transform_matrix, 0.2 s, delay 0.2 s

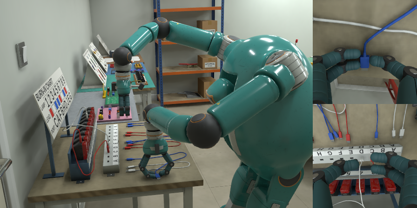R 512 -98 180, 3 1 -100, 0 100 1, 18, tips 0 -18 130, 12 17 130, -12 17 131. L 413 101 -1, 0 12 -99, -100 -7 0, 13, tips 0 16 129, 12 -15 129, -12 -15 131. Base. Camera 521 1140 587, -11 -95 -29, -99 12 -4
right matrix: -1.000 0.004 0.028 0.512 0.005 1.000 0.007 -0.098 -0.028 0.007 -1.000 0.180; gripper: 0.018; thumb: 0.000 -0.018 0.130; index: 0.012 0.017 0.130; middle: -0.012 0.017 0.131
left matrix: 0.069 -0.998 -0.004 0.413 -0.991 -0.069 0.118 0.101 -0.118 -0.004 -0.993 -0.001; gripper: 0.013; thumb: 0.000 0.016 0.129; index: 0.012 -0.015 0.129; middle: -0.012 -0.015 0.131
base: 0.000 0.000 0.000

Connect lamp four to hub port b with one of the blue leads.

right matrix: -1.000 0.004 0.028 0.513 0.005 1.000 0.007 -0.098 -0.028 0.007 -1.000 0.180; gripper: 0.019
left matrix: 0.067 -0.998 -0.007 0.411 -0.990 -0.068 0.121 0.102 -0.122 -0.001 -0.993 -0.002; thumb: 0.000 0.018 0.129; index: 0.012 -0.009 0.131; middle: -0.012 -0.015 0.130
